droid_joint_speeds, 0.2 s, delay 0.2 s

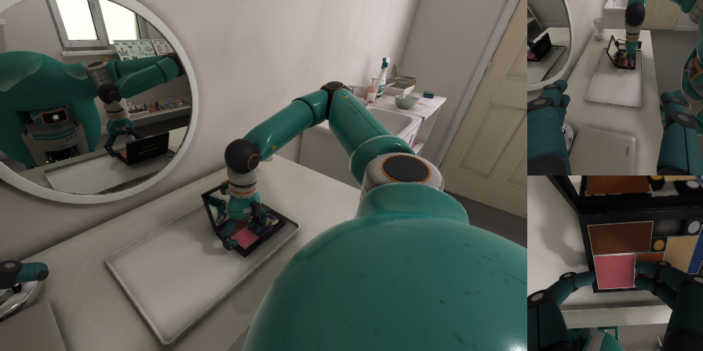R joints 118 78 -88 136 -87 78 -2, 376 -186 800, -1 -2 -100, -9 -100 2, 50, tips 0 -35 130, 12 33 132, -12 33 132. L joints 67 67 11 116 -59 89 -116, 429 169 1055, 7 -84 -54, -100 -3 -8, 126, tips 0 75 145, 12 -74 147, -12 -74 147. Torso joints 343. Base. Camera 84 161 1266, 49 -70 -52, -80 -59 4

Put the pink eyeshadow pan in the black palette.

[0.04, 0.02, 0.04, 0.01, 0.08, 0.04, -0.01, 0.58, 0.000, 0.000, 0.000, 0.000, 0.000, 0.000, 0.000, 0.005, -0.001, 0.00, 0.00, 0.01, 0.00, 0.00, 0.00, 0.00, 0.00, 0.000, 0.000, 0.000, 0.000, 0.000, 0.000, 0.000, 0.000, 0.000, 0.000, 0.000, 0.000, 0.00]
